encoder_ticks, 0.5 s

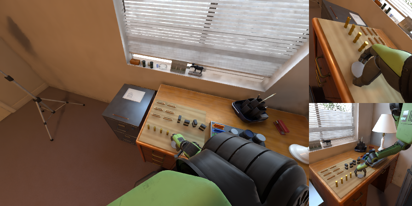R joints -38 23 110 -37 31, 266 -279 28, 0 0 -100, 98 -19 0, 59, tips 15 11 124, 24 85 126, 7 84 126, -10 40 66. Torso joints 824. Base. Head -28 52. Camera 117 -35 812, 54 -29 -79, -47 -88 0
1620,2306,3300,1626,2398,59,15,11,124,24,85,126,7,84,126,-10,40,66,824,0,0,2048,1730,2639

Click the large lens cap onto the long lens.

1622,2303,3294,1630,2395,51,15,12,124,24,75,126,7,80,125,-10,40,65,824,0,0,2048,1732,2639
